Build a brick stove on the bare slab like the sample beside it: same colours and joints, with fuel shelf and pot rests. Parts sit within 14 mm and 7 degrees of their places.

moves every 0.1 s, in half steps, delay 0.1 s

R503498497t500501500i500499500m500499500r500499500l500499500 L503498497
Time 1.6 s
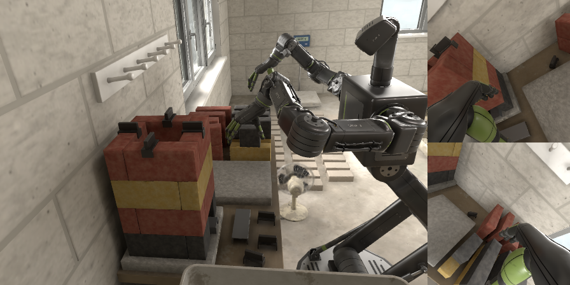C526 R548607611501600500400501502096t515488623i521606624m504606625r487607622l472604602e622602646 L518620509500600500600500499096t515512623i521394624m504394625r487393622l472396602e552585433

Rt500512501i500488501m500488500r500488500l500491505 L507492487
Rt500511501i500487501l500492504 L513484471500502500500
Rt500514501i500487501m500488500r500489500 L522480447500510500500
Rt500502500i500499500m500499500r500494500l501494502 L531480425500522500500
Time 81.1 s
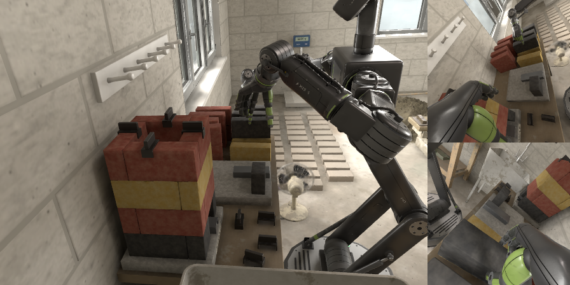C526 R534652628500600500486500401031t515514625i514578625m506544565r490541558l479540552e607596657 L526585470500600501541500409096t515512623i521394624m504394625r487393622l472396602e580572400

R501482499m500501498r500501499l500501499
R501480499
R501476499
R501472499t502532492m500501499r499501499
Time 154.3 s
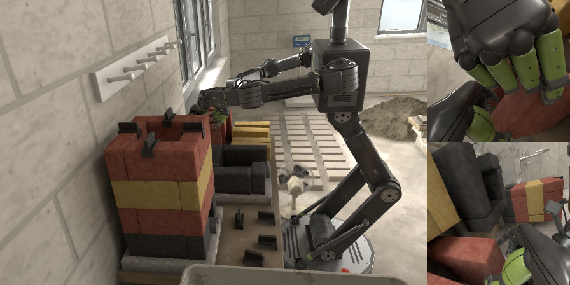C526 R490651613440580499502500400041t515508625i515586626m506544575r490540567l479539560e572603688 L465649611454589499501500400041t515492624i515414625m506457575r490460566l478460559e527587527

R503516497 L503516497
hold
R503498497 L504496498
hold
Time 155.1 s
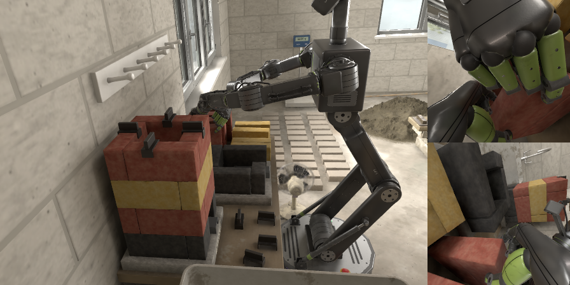C526 R490654613440580499502500400037t515511625i515583626m506544575r490540567l479539560e572605687 L465652611455589499501500400035t515488624i515418625m506457575r490460566l478460559e527589528

Rt500503500i500497500 Lt500502500i500505500
Ri500496500 Lt500501500i500501500
Rt500503500i499501500 Lt501489499i502511499m500500498r500500498l500500499
Rt500504500 Lt502476497i503522496m500500497r500500497l500500497
Rt500505499i500494499m500500499r500500499l500500499 Lt502469494i503530493m500500497l501500497
Rt501516497i502482497m500500497r500500497l500500497 Lt502471494m500500497r500500497
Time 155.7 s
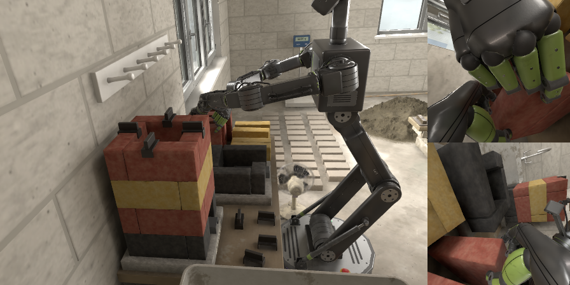C526 R490654613440580499502500400033t515515625i515583626m506544575r490540567l479539560e572605687 L465652611455589499501500400032t515486624i515422625m506457573r490460564l478460557e527589528

Rt502527494i503471494l501500497 Lt502469492i503531491m500500497r500500497l501499498
Rt502529493i503471494m500500497r500500497 Lm500500497l500500498
R503496497t503532492i503470493m500500497r500500497l501501497 Lm500500497r500500497l500500498
R503490497m500500497r500500497 L503490497i505531492m500500497r500500497l500500498
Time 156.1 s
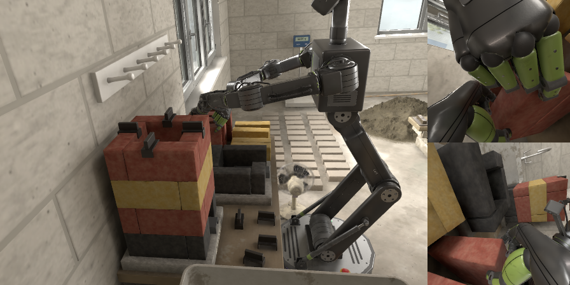C526 R490654613440580499502500400031t515516624i515579625m506544571r490540563l479539557e572605687 L465653611455589499501500400031t515485624i514422625m506457569r490460561l479460555e527589528

R503482497m500500497r500500497 L501482496
R501470496m500500497r500500497l500500498 L501468496t502470493m500500497r500499497l500499498
R503456497 L503456497
R506450497m500500497r500501497l500500498 L506446500
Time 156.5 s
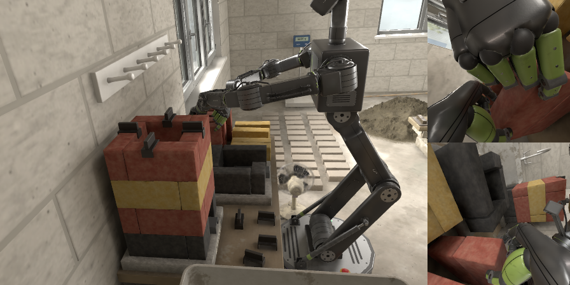C526 R490651613440580499502500400031t516516624i515580625m506544567r490540560l479540554e572604687 L464650611455589499501500400031t517485624i517422626m506457566r491460558l479459552e527588527

R507450498 L508438500i502532491m500499498r499499499l500499499
R506466500m500500497l500501498 L507454498
R504486498
Rt501531492m500501498r500501499 Lm500499499r500498499
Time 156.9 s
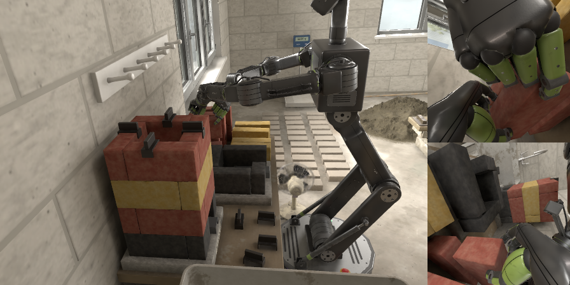C526 R490644613440580499502500400031t516516624i515580625m506544564r490541557l478541552e572601689 L465642611455589499501500400032t517485624i517422626m506456563r490459557l478458551e526583526

L504488498
R504492496 L506484497
R508480491r499501499l500501500 L511472491
R514466483 L515462481
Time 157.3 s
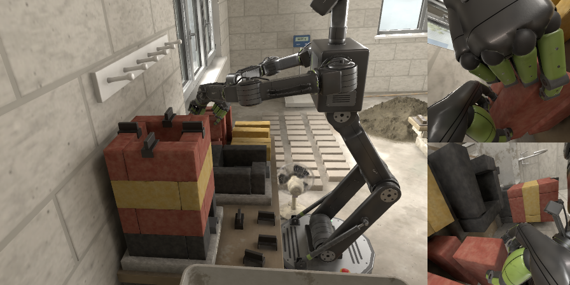C526 R490644613440580499502500400031t516516624i515580625m506545563r490542557l478541551e572601688 L465642611455589499501500400032t517485624i517422626m506455563r490457556l478458551e526583526

R524464460500502500500 L524458460500502500500e498474455
R533470435e475496480 L536466438500502497500e500476435
R541478418500504497500e468500470 L541472421500504494500e509484423
R545480411500506494500 L544476415501504493500e513484416
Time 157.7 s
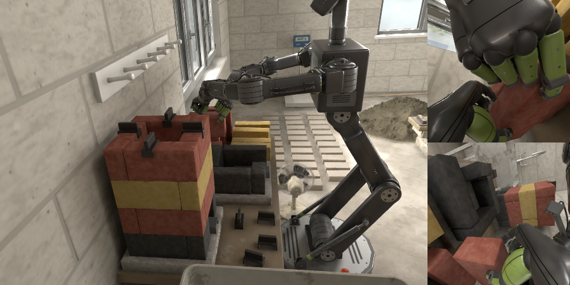C526 R495638603441580500501500400031t516516624i515580625m506545563r490542556l478542551e569600687 L470637602456590500500500400032t517486624i517422626m506455563r490457556l478458551e526579515

R546488409500506494500 L546484415501504493500
R548490411500506494500 L546486415498506493500
R546492412498506493500 L545486416498506493500
R546494412498506493500 L545488416500506492500
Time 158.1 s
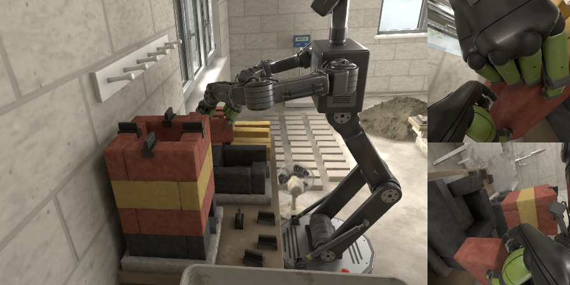C526 R504637583444583502496500400031t515516624i515580625m506545563r490542556l478542551e561602677 L479635583460592501496500400032t517485624i517422626m506455563r490457556l478458551e530576496

R546494412500506494500 L545490416500506492500e536500429
R546494412500506494500 L545488416500506492500e539500435
R546494412500506494500 L545488416498506493500e543502436
R548496413498506493500 L545490416498506493500e547500437
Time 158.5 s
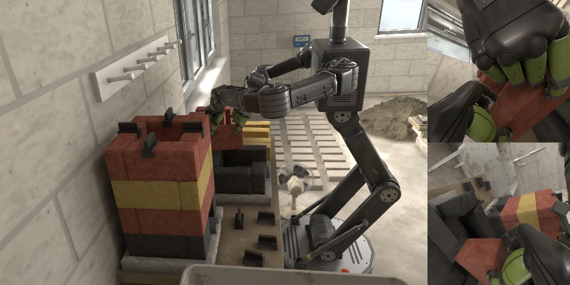C526 R514636564448585504492500400031t515516624i515580625m506545563r490542556l478542551e554606661 L489635564466594503492500400032t518486624i517422626m506455563r490457556l478458551e539577479

R549498415498506493500 L547492418498506490500e550500440
R546492415498506496500 L545488419500506492500e553502446
R546494415500506494500 L545490419498504493500e556502448
R546496415500504494500e486478416 L542492419498504493500e556500454
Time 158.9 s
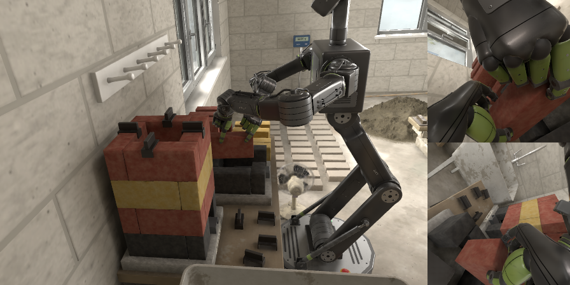C526 R523637544452588506487500401031t514516624i515580625m506545563r490542556l478542551e549609641 L498635546471596504487500401032t518486624i517422626m506455563r490457556l478458551e551577464

R544502423498502496500e482458428 L540496425497504494500e555502458
R539502435e489466438 L536498435e550500467
R530508456499500499500e500490453 L528504455e536500479
R520510475t504531492r500501500e505504472 L518506475e519502488
